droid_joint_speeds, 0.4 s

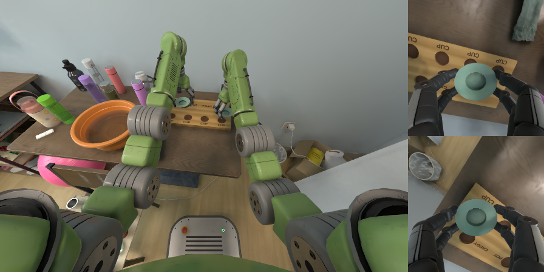R joints -8 38 49 30 109 161 -5, 639 -116 843, 0 0 -100, -53 85 0, 63, tips 18 -40 147, 18 39 147, -18 39 147, -18 -39 147. L joints -9 53 45 16 117 151 41, 666 110 887, 0 0 -100, -10 100 0, 61, tips 18 39 147, 18 -38 146, -18 -38 147, -18 38 147. Torso joints 506. Base. Head 0 53. Camera 109 0 1344, 60 0 -80, 0 -100 0

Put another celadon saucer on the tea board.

[-0.04, 0.02, -0.18, 0.02, 0.33, -0.37, 0.35, 0.53, 0.000, 0.000, 0.000, 0.000, 0.000, 0.000, 0.000, 0.000, 0.000, 0.000, 0.000, 0.000, -0.06, -0.21, -0.32, 0.41, 0.24, -0.30, 0.23, 0.53, 0.000, 0.000, 0.000, 0.000, 0.000, 0.000, 0.000, 0.000, 0.000, 0.000, 0.000, 0.000, 0.002, 0.000, 0.000, 0.000, 0.00, 0.00]
